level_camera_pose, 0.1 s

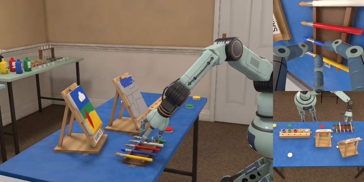R 26 524 1240, -49 82 28, 47 53 -71, 24, tips 0 -20 147, 17 10 147, -17 10 146. Base. Camera 608, 0 25 97, 100 1 0
R506631560451582528547553429024t500500500i500500500m500500500 B500500500

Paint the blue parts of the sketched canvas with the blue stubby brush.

R506632560445578529554560441024
